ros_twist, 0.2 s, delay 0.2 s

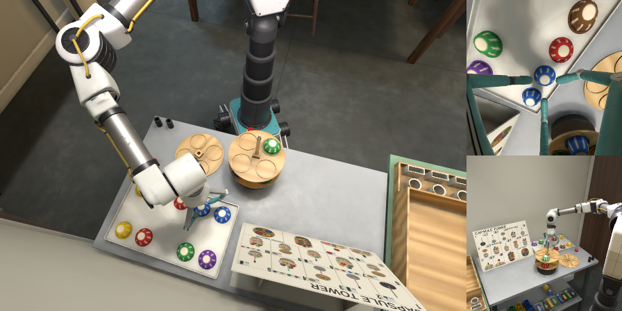R 538 -382 40, 1 -1 -100, -84 54 -1, 50, tips 0 -31 170, 27 16 170, -27 16 170. Base. Camera 764 -328 879, -40 10 -91, 27 96 -1

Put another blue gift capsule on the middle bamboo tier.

twist: {linear: {x: 0.000, y: 0.000, z: 0.000}, angular: {x: 0.00, y: 0.00, z: 0.00}}
gripper: {position: 0.050}
thumb: {thumb_x: 0.000, thumb_y: 0.000, thumb_z: 0.000}
index: {index_x: 0.000, index_y: 0.000, index_z: 0.000}
middle: {middle_x: 0.000, middle_y: 0.000, middle_z: 0.000}
cmd_vel: {linear: {x: 0.000, y: 0.000}, angular: {z: 0.00}}
